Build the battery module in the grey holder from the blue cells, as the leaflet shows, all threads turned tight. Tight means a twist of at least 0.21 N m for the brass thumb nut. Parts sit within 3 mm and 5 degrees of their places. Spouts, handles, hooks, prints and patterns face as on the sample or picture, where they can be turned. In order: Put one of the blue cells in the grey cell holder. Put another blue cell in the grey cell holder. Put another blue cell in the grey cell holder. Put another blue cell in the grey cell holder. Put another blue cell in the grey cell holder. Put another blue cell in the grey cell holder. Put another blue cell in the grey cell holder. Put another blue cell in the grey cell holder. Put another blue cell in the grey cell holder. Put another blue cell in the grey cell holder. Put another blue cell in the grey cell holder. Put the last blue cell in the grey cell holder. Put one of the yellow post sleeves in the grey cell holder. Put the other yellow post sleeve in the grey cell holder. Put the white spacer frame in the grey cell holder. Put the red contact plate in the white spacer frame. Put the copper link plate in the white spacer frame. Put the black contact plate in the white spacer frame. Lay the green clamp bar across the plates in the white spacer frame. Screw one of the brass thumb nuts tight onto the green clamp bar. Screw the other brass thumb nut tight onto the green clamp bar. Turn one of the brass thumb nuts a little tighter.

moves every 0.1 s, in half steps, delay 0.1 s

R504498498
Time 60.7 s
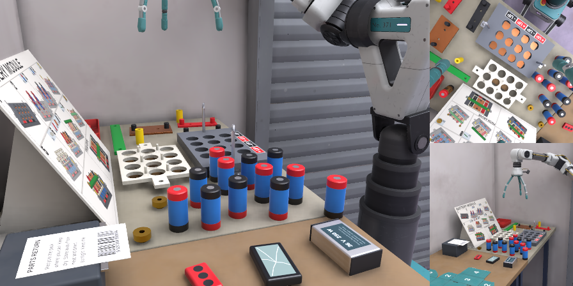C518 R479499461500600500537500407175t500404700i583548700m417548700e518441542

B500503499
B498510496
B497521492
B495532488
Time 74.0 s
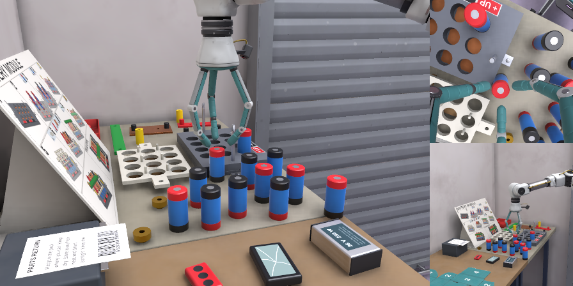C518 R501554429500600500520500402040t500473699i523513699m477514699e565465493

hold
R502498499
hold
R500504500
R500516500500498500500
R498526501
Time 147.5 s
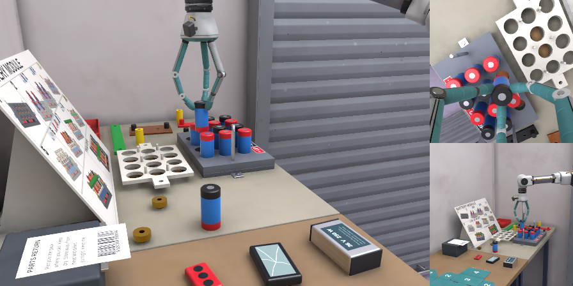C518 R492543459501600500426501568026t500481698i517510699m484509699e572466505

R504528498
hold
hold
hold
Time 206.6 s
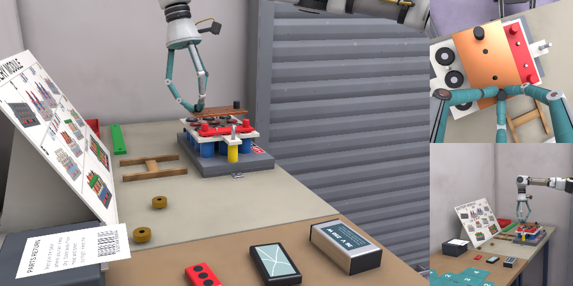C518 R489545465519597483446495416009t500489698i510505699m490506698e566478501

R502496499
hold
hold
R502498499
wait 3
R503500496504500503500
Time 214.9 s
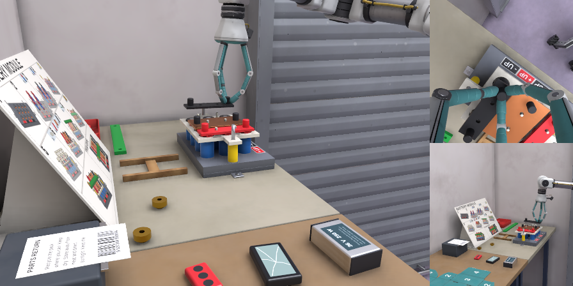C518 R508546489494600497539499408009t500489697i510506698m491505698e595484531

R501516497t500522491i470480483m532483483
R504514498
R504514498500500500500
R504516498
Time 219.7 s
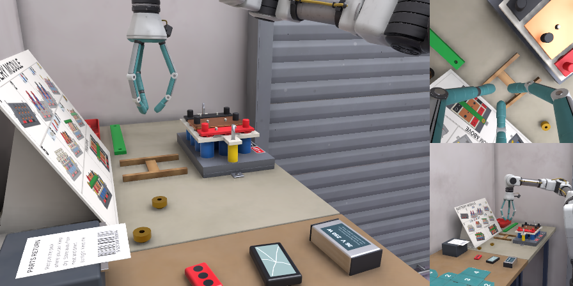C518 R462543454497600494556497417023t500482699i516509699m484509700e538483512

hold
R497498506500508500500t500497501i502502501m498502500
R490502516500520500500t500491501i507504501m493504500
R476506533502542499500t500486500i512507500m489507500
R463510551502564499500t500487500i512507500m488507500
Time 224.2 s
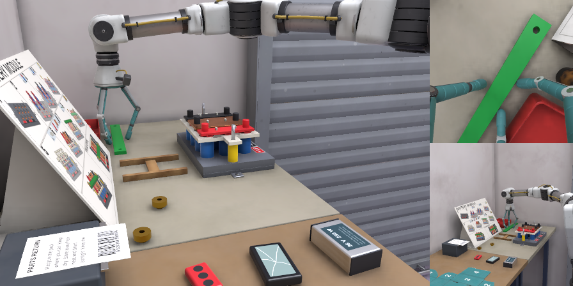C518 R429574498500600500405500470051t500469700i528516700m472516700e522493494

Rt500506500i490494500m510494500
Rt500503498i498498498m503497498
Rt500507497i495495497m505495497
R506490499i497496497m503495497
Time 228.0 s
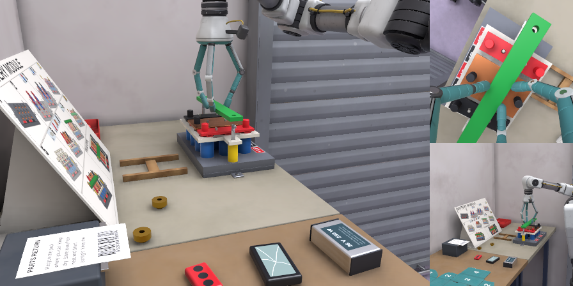C518 R500545466500600500405500470036t500474700i520512699m480512700e562493530

R497502499505500497500
R497504499
R499500498504500498500
R502498499
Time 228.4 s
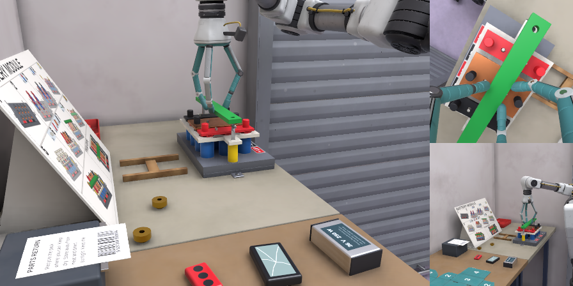C518 R499546466502600502405502470036t500474700i520512699m480512700e560492529

hold
hold
R503498501
R504498500500502500500
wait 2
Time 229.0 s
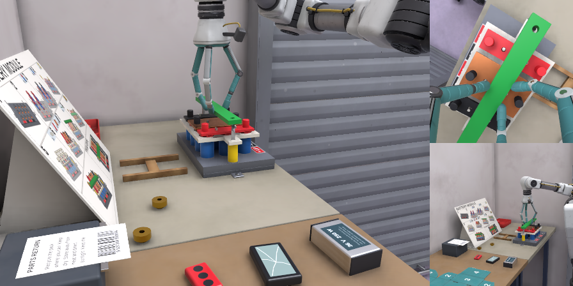C518 R499546466502600503405503470036t500474700i520512699m480512700e560492529

hold
R502498499
R502500499
R502506499
R504510498
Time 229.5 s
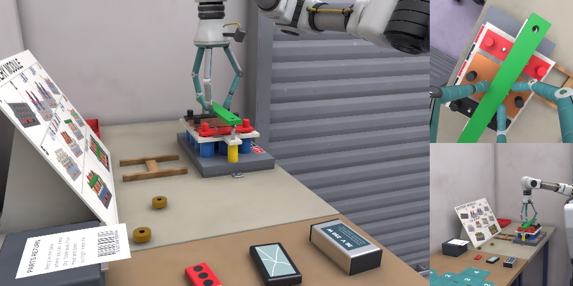C518 R500546466502600503404503471036t500474700i520512699m480512700e560492529

R504512498
R504514498
hold
R502510499500500500500
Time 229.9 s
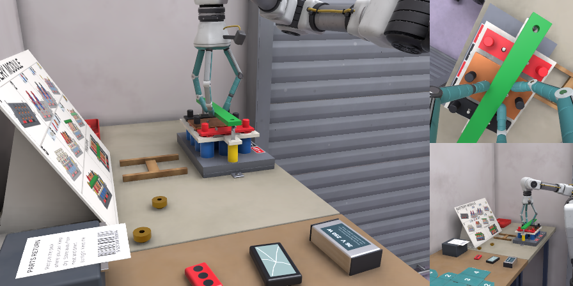C518 R500547466502600503404503471035t500474700i520512699m481512699e560492529

hold
R504506498
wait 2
R504500498
R504496498
hold
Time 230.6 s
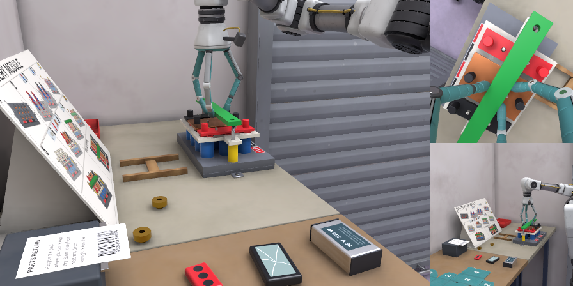C518 R500548466502600503404503471035t500473700i519512699m481512699e560493529

R504496498
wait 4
R501502497
R502508499
R502512499
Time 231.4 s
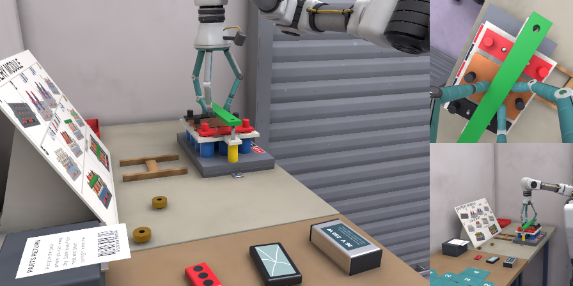C518 R500548466502600503404503471035t500473700i519512699m481512699e560493529

R504514498m501494499
hold
hold
R502500499i494497498m506496498
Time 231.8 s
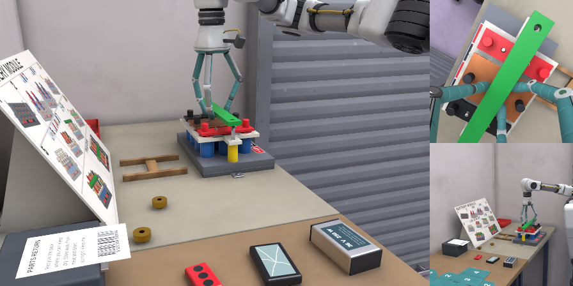C518 R500550466502600503404503471033t500475699i519511699m481511699e560493529

hold
hold
R502492499t500507499i496497499m505496499
R504488498t500505499i497497499m504498499
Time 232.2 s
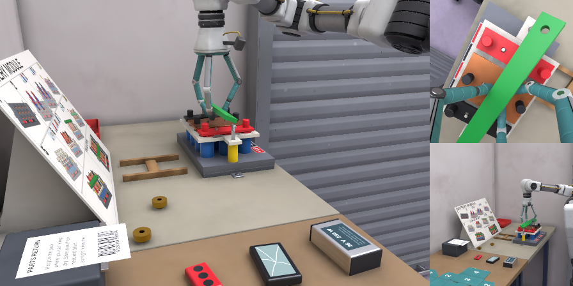C518 R499550466502600503404503471022t500481698i514509697m486509698e561493530

R504486498i497497500
Rt500505499i497497500m503498499
hold
Ri498498500m503498500
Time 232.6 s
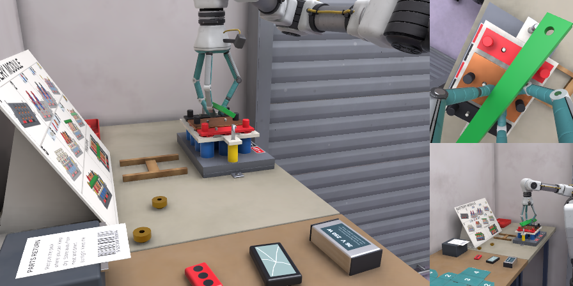C518 R500549466502600503404503471014t500485698i511507697m489507697e560493529

Rt500503500i499499500m502498500
Rt500502500i501500501m500499501
R504498498t500500501i503501501m497500501
R505500497503498501500i503501501m496501501
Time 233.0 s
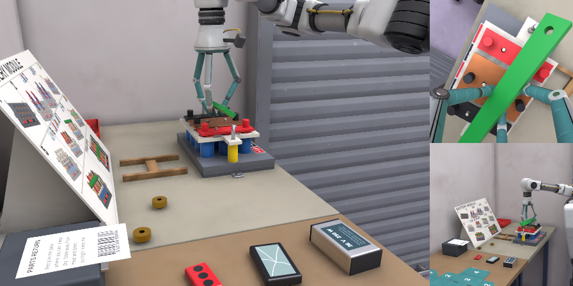C518 R500549466502600503404503471012t500486698i510506697m491506697e560493529

R507502496504496503500t500499500i503501501
R509502495505494502500t500501500i501500501m499500501
R511504494505494502500
R512504496507494501500m500500501
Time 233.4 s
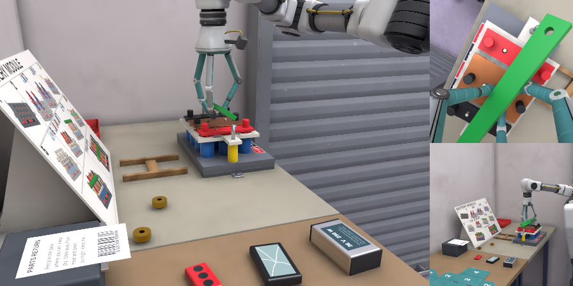C518 R500550466501600505405502469017t500484699i513508699m487508698e560493529

R512504496505496502500t500501500i501500500
R509504495505496502500m499500500
R507502496
R505500497503498501500
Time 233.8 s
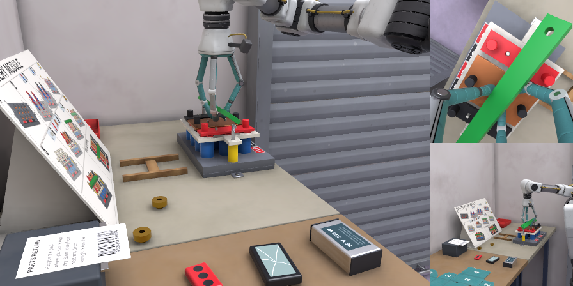C518 R501551466500600508406503467018t500485699i513508699m487508699e560493529

hold
hold
hold
R504498498503500501500
R505500497
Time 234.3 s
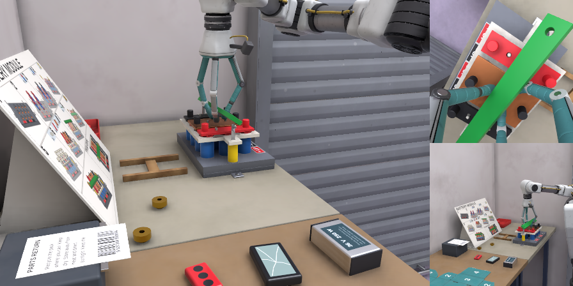C518 R502551466500600509406503466018t500485700i513508699m487508699e560493529

R505500497504498503500
R505502497504498503500
R504500498504498503500
R504500498
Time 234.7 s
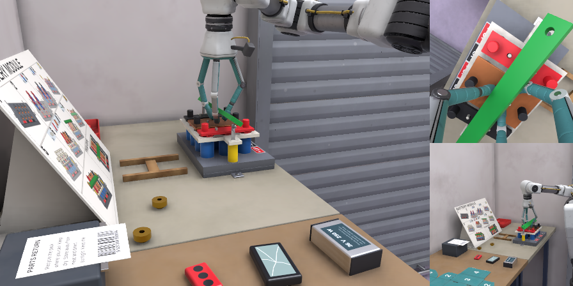C518 R502552466499599511406503465018t500485700i514508699m487508699e559493529

hold
hold
hold
R500498500497500499500t500500499
R497498499496502500500t500499500i501500500m499500500
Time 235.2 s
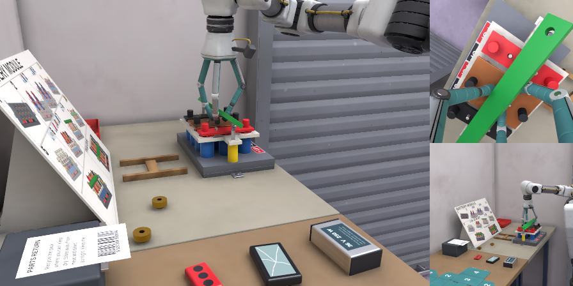C518 R502552466498599512406502465018t500485700i514508699m487508699e559493529

R496496500493504499500t500495500i504502500m495502500
R496496500493504499500t500497500m497502500
R497496499493504499500t500493500i505503500m494503500
R498496501493504499500t500495500
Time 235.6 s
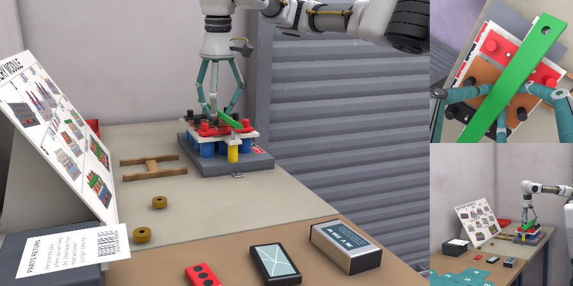C518 R501552466499600508406502466026t500480700i517510699m483510699e560493529

hold
Rt500499500m499500500
Rt500501500
hold
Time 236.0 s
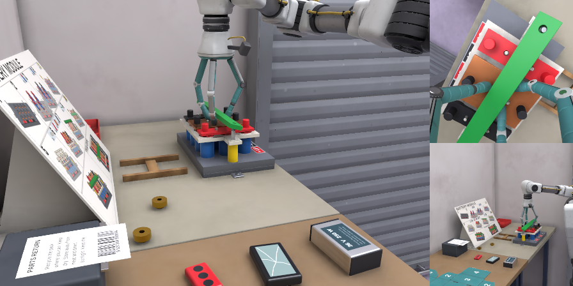C518 R501552466500600505405501468035t500475700i520512699m480512699e561494530

Ri501500500
Rt500501500
hold
hold
hold
Ri500499500
hold
Rm501499500
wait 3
Ri499499500
hold
Rm500499501
hold
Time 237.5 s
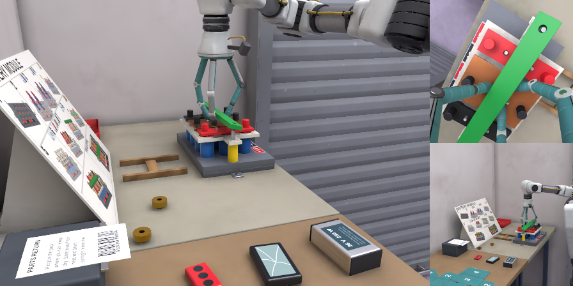C518 R501552466500600505405501468034t500477700i520512699m480512699e561494530

Rt500499500i501500500m499500500
R502496499496502500500
R500496500494502501500t500497500i503501500m497501499
R497496499491504500500
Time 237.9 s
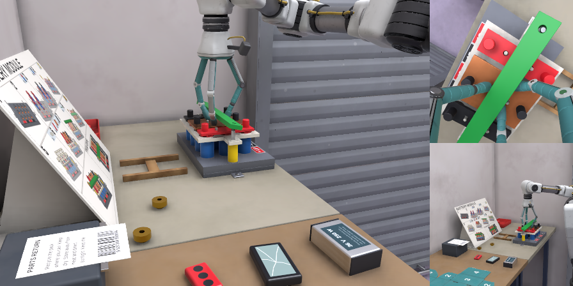C518 R501552466500600504405501469035t500476700i521512699m479512700e561494530

Ri502501500
R499496498496502500500
hold
hold
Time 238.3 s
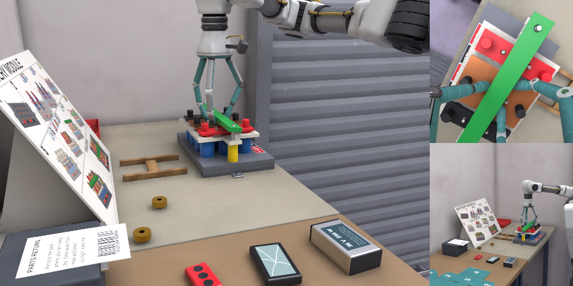C518 R500552466500600501405500470041t500473700i523513700m477513700e563494531

hold
Rm501500500
R502498499t500501500
R502500499
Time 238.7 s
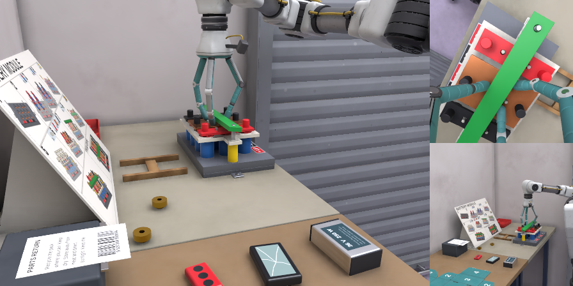C518 R500552466500600500405500470041t500473700i523513700m477514700e563494531

R502502499t500500499i501501500m499500500
R504502498
Rt500499499i502501500m497501500
Rt500498500i502501500
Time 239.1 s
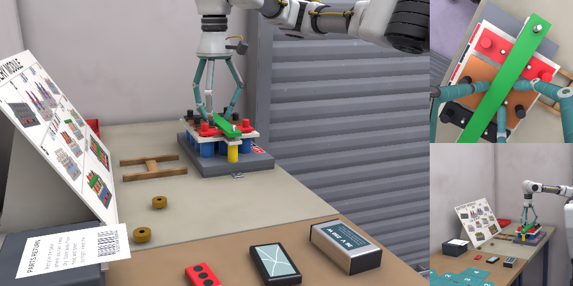C518 R500553466500600500405500470043t500472699i524514699m476514700e563494531

Ri503501500
Ri503501500m498501500
Ri503501500
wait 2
Rt500497500i504501500m496502500
R502496499i505502501
Rm496502500
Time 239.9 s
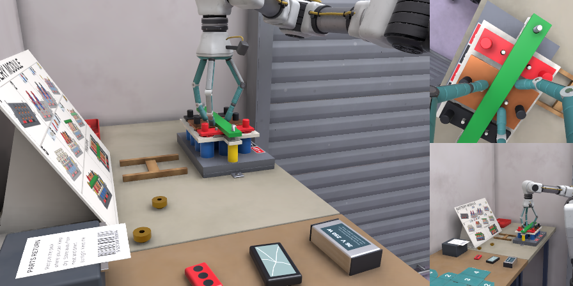C518 R500553466500600500405500470050t500469699i528516699m473516699e563494531

R501494497
R503484496m500499500
R500472491t500502500i498499500m502499500
R492456468t500504500i495498499m504498500
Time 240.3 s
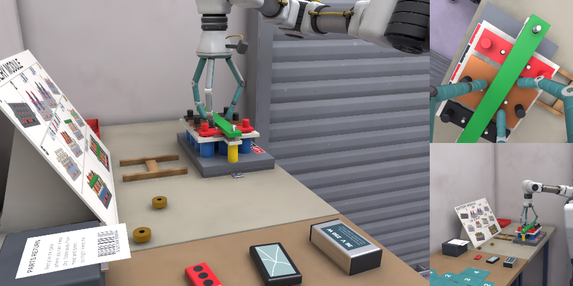C518 R500552466500600500405500470055t500468699i531517700m470517699e563494531

R485448440m504498500
R474460406t500504500i495498500m504498500
R467480380t500504500i496498500m504498500
R462500366i496498500m504498500e401458425
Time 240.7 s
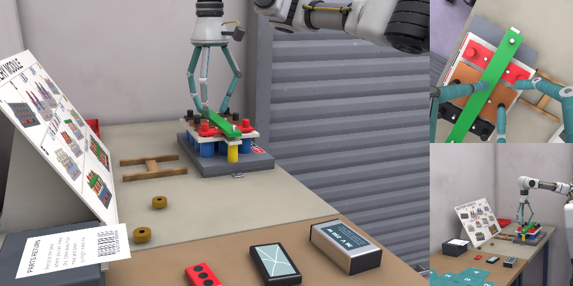C518 R497545455500600500405500470044t500473699i525515699m475514699e555490526

R460510361e401460418
R460512361t500506499i492495498m508495498e408464410
R461514360t500501500i499499500m501499500
R461516360t500505499i494496499m506496499
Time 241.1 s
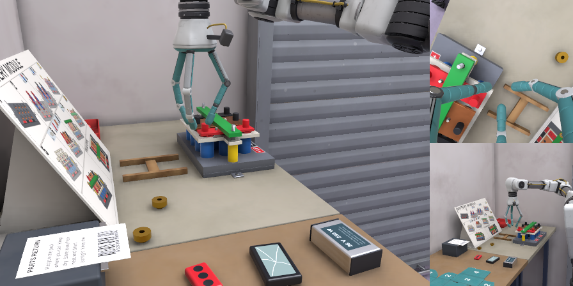C518 R490546432500600501405501470031t500478699i519511698m481511698e538483512

R461516360t500497501i503502501m496502501
R460516361m497502501e428486387
R460516361
R460516361
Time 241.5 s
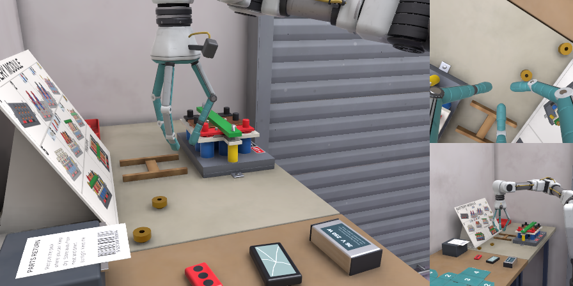C518 R482549409501600501405501470035t500476699i520512699m479512699e524480493

R462520362
R461528365
R463542373e462520382
R472562398e471524400
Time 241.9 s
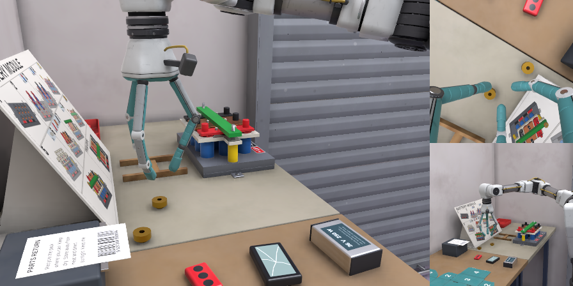C518 R476554386501600501405501470036t500476699i521512699m479512699e514479471

R479578425
R490568458
R497552481
R501528493
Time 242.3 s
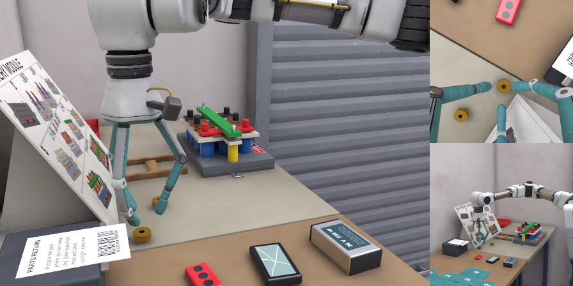C518 R472566373500600501405501470036t500476699i521512699m479512699e510484457

hold
hold
hold
R503498501
hold
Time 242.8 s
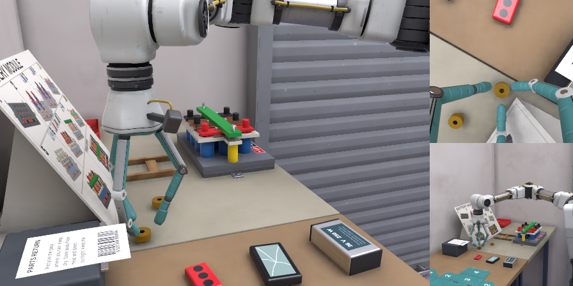C518 R472568373500600500405500470036t500476699i521512699m479512699e510486456

hold
R502508499
R504518500
R504524500
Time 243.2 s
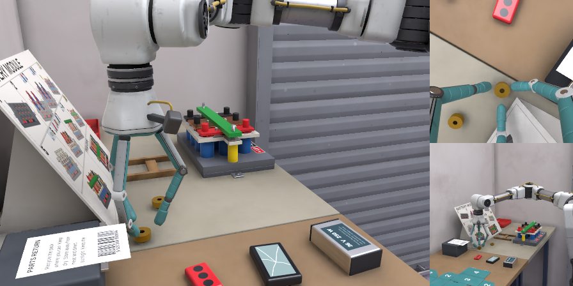C518 R472569373500600500405500470036t500476699i521512699m479512699e510486456

R504524498t500503500i498499500m502499500
R502518499t500505500i497498500m504497500
Rt500505500i497498500
R502504499t500505500i497498500m504497500
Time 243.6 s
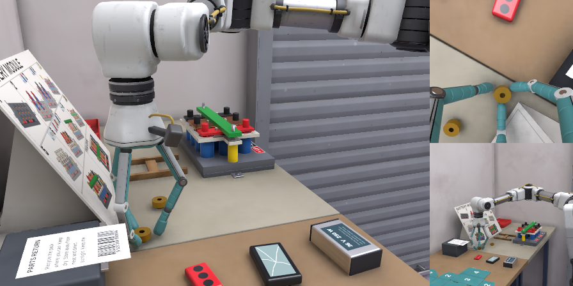C518 R472573373500600500405500470030t500479699i519511699m481511699e509488456

Rt500505500i497498500m504498500
Ri497498500m504498500
R502496499t500501500i500500501m501500500
R503484501t500506498i492495498m508495497
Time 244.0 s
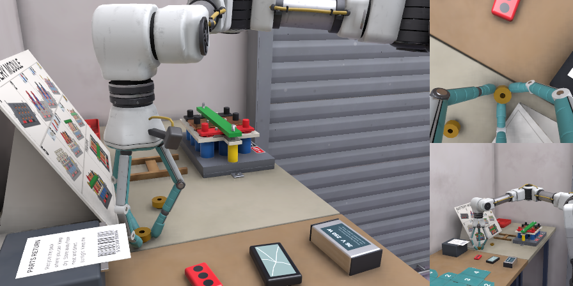C518 R472574373500600500405500470024t500483700i517510700m484509700e509489456

R505468504500498500500t500512496i484491494m516491494
R506440515500488500500t500516494i478488491m521488491
R509420534500472500500e510466537
R514412567500448500500e518462565
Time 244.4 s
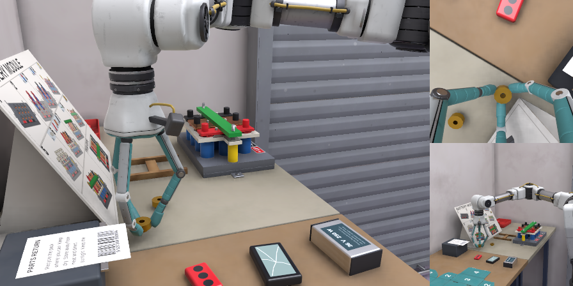C518 R472568375500600500406500467020t500485699i516510699m485508699e510487457

R519418598500424500500i479487491e527470596
R524436625502406499500e535486615
R526452637502396499500e545496625
R526462642502392499500e551506625
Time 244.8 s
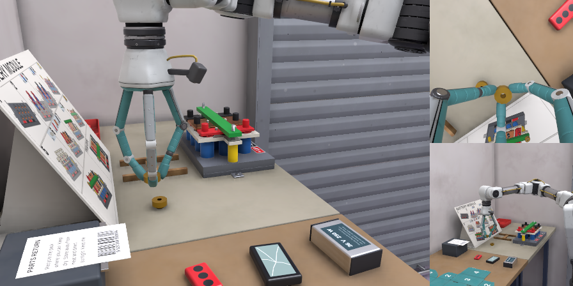C518 R475556391499600500429499430020t500486698i516510699m485508699e514481472

R528466641501388497500e558508621
R529468643502388499500e565510617
R526468642502388499500
R527468644502388499500
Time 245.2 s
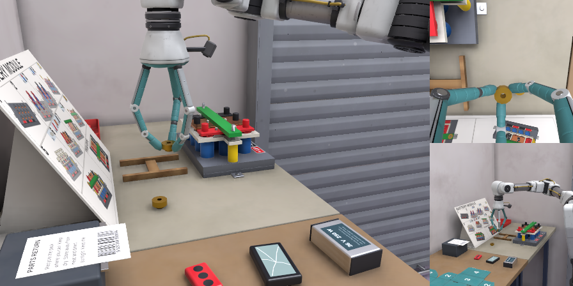C518 R479550416499600499485499401020t500486698i516510699m485508699e523482493

R527468644502388499500m520490492
R527468644502388499500
R529468643502388499500
R529468643502388499500
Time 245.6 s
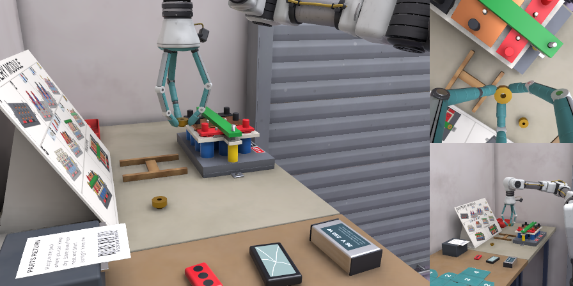C518 R483545440500600499548500412020t500486698i516510699m486508699e536486511

R529468643502386499500
R526468642502386499500
R526468642502386499500
R527468644503388501500
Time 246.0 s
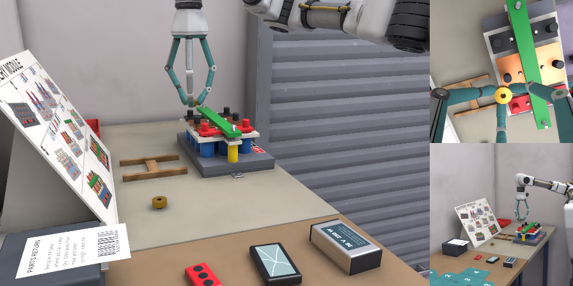C518 R487540465500600499591500460020t500486698i516510699m486508699e551490524

R528470641503390501500
R526478628502400499500t500513496m520491492
R523490610502412499500
R515504578502436499500
